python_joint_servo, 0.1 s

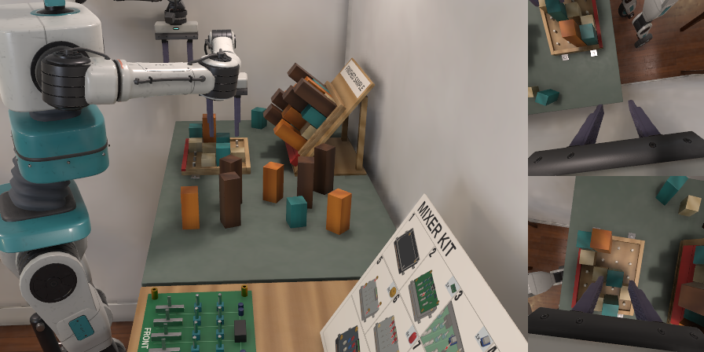R joints 83 -3 -85 68 -99 85 2, 487 102 87, 5 12 -99, 93 -36 0, 58. L joints 122 66 -122 91 -78 87 -89, 463 428 167, 0 0 -100, -93 36 0, 58. Torso joints 394. Camera -79 -1379 675, 38 82 -42, 91 -42 1
right.servo_j([1.450, -0.049, -1.481, 1.195, -1.725, 1.484, 0.035])
right.gripper.move(0.058)
left.servo_j([2.131, 1.150, -2.132, 1.590, -1.357, 1.526, -1.562])
left.gripper.move(0.058)
torso.move(0.394)

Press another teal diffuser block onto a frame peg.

right.servo_j([1.479, 0.061, -1.462, 1.302, -1.690, 1.534, 0.013])
